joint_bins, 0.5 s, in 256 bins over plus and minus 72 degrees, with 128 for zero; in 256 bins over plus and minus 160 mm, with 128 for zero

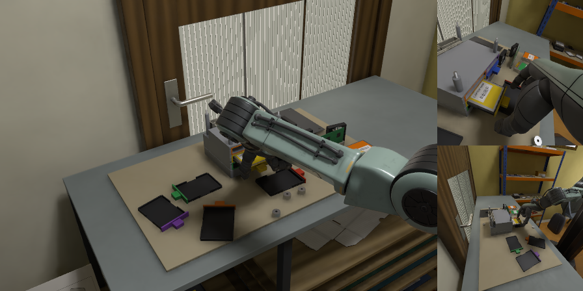R joints -32 21 75 -41 -91 113, 648 180 76, 33 8 -94, 23 -97 0, 54, tips 20 6 148, 20 107 150, 8 52 90, -14 48 79. Torso joints 828. Base. Camera -113 491 654, 82 -22 -53, -29 -95 -6

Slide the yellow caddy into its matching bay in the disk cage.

128 128 128 128 128 128 89 128 137 128 128 120 128 128 128 128 128 128 128 128 128 128 128
